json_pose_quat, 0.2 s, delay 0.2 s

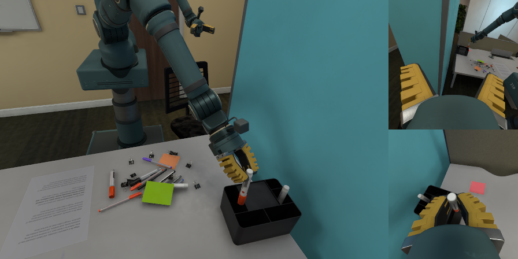R 390 -813 221, 37 -70 -61, -88 -47 0, 14. L 511 63 404, 15 -97 -17, -99 -16 2, 87. Camera 185 -1090 570, 20 79 -58, 97 -22 4
{"right": {"position": [0.390, -0.813, 0.221], "rotation": [0.228, 0.769, -0.463, 0.378], "gripper": 0.014}, "left": {"position": [0.511, 0.063, 0.404], "rotation": [0.424, 0.585, -0.492, 0.485], "gripper": 0.087}}

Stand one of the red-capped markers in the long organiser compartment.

{"right": {"position": [0.388, -0.815, 0.173], "rotation": [0.233, 0.770, -0.455, 0.381], "gripper": 0.010}}
